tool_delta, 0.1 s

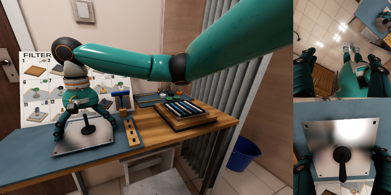R -191 230 281, -1 100 0, -95 -1 -32, 126, tips 0 -82 141, 12 81 142, -12 81 142. L -298 -138 -91, 0 100 0, 62 0 78, 126, tips 0 75 145, 12 -74 147, -12 -74 147. Base. Head -52 22. Camera 251, 0 37 93, 100 0 0

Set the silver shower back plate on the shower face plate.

R500499484t500514506i500489505m500488505 L500500500 B500500500
